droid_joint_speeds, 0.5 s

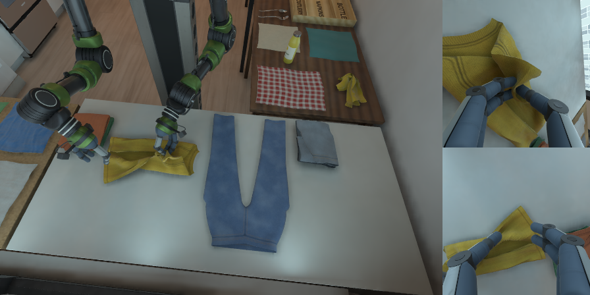R joints -5 9 106 38 -94 112, 544 -112 147, 14 0 -99, -17 -99 -3, 48, tips 0 -33 146, 12 32 147, -12 32 147. L joints -18 -24 116 16 -24 153, 452 92 74, 48 -10 -87, 73 -50 46, 0, tips 0 7 142, 12 -8 144, -12 -8 144. Torso joints 657. Base. Camera 826 329 838, -48 -2 -88, -11 99 3

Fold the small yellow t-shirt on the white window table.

[0.00, 0.00, 0.00, 0.00, 0.00, 0.00, 0.62, 0.000, 0.000, 0.000, 0.000, 0.000, 0.000, 0.000, 0.000, 0.000, -0.02, -0.06, -0.13, 0.25, 0.31, -0.27, 1.00, 0.000, 0.000, 0.000, 0.000, 0.000, 0.000, 0.000, 0.000, 0.000, 0.000, 0.000, 0.000, 0.000]
